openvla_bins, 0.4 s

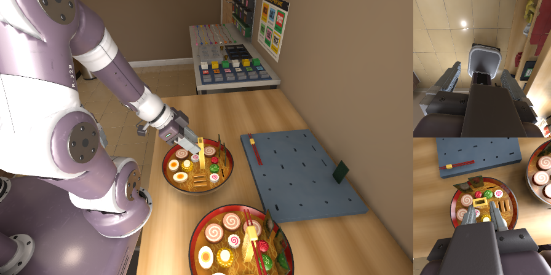R -36 21 612, 61 55 57, 9 67 -74, 34. L -428 20 749, 3 75 67, 99 4 -10, 94. Base. Camera 594, -3 -74 -67

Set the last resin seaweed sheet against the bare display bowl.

134 106 106 127 126 130 93 128 128 128 128 128 128 255 128 128 128
